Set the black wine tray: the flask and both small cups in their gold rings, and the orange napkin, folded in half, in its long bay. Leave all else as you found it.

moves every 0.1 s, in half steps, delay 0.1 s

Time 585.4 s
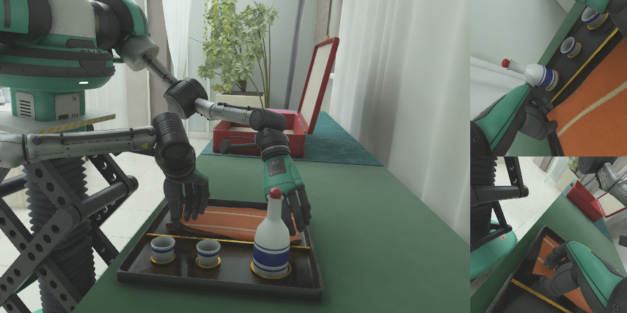C516 R475576408500600499508501600021t515528624i521565625m504565626r487565621l472566609e399526354 L530577403531595497509500600023t515472624i521434625m504435625r487435622l473434610e467525491

Ll500499500
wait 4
L497500500
hold
hold
hold
R501488502t500494500i500506500m500506500r500506500l500506500 L500488503t500506500i500494500m500494500r500494500l500493500
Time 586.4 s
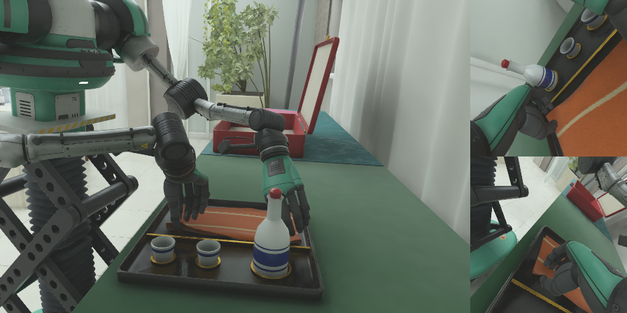C516 R475576408500600499508501600020t515529624i521564625m504565625r487565621l472567609e399526354 L529577403531595497509500600022t515472624i521435625m504435625r487434622l473433609e467525491

R501478502t500489500i500512500m500511500r500511500l500512500 L500476503t500512500i500488500m500488500r500488500l500488500
R499464506t500484500i500516500m500514500r501515501l500515500 L499464506t500516500i500484500m500486500r501487500l500484500
R497456510t500487500i500513500m500513500r501512500l500513500 L497458510t500513500i500488500m500488500r501489500
R495444516r500508500 L493446518i500493500r500493499l500494499
R491438524 L489438526t500503500
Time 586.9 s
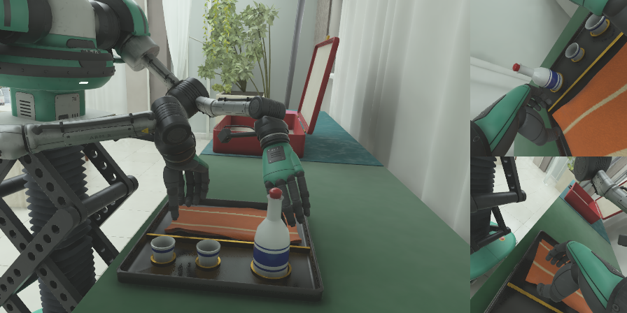C516 R475569410500600499508501600053t515513624i521581625m504581626r488581622l472584609e400524353 L529570404531595497509500600054t515488624i521419625m504419625r488420622l473416610e468525494

R485432533 L484434532l500499500
R480430537 L480434537r500499500
R476432542 L476434542e514496549
R473436545 L473434545501498502500e514492552
R476442542 L475442541
